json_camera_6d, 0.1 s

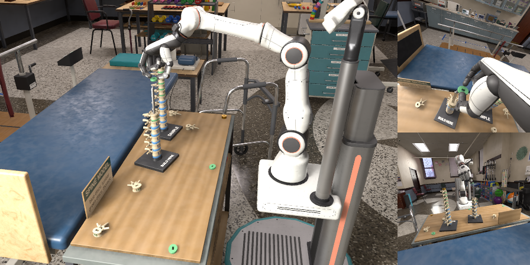R -184 -217 1464, -14 98 17, -91 -19 36, 11, tips 24 43 155, 25 86 157, 9 64 89, -15 61 80, -31 59 73. Base. Camera 903, 0 -88 -48
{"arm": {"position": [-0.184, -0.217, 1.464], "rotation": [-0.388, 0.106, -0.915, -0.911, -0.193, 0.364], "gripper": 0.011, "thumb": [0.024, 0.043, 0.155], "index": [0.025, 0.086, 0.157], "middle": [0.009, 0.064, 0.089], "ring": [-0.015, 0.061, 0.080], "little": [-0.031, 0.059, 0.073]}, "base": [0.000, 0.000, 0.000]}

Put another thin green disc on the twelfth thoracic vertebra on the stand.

{"arm": {"position": [-0.190, -0.204, 1.455], "rotation": [-0.386, 0.109, -0.916, -0.913, -0.189, 0.362], "gripper": 0.000, "thumb": [0.026, 0.049, 0.153], "index": [0.026, 0.079, 0.154], "middle": [0.009, 0.064, 0.089], "ring": [-0.015, 0.062, 0.079], "little": [-0.030, 0.059, 0.073]}, "base": [0.000, 0.000, 0.000]}
